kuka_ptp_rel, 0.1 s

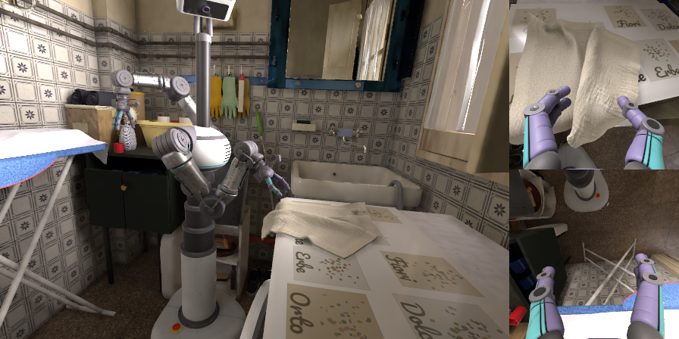R joints 151 -7 60 71 -22 -87 -31, 270 53 244, 0 0 -100, 0 100 0, 83, tips 0 -50 96, 8 49 97, -8 49 97. L joints -27 -11 3 131 25 108 -91, -342 189 89, -73 22 -65, 27 96 2, 50, tips 0 31 96, 8 -30 96, -8 -30 97. Torso joints 273. Camera -350 893 316, 13 -96 -23, -99 -15 5

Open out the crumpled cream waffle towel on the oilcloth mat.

L: PTP_REL {A1 -1.79, A2 1.25, A3 -2.61, A4 -3.96, A5 -0.25, A6 -3.17, A7 -1.05}
L: GRIP(50.4)
